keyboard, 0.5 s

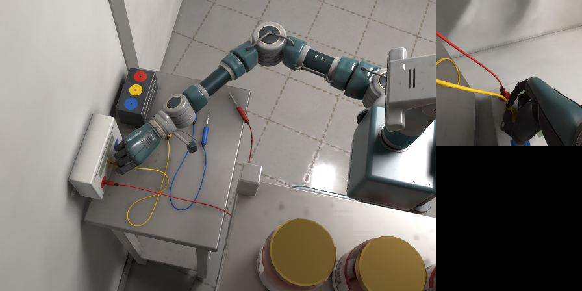R -234 1114 438, -79 57 -23, -18 -58 -80, 2, tips 18 34 106, 20 57 108, 6 45 63, -10 43 56, -22 42 51. Base. Camera 1211, 3 91 41, 100 -3 0

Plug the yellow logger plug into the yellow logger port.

> a6 w2 x2 thumb 1 9 -5 index 1 -6 -4
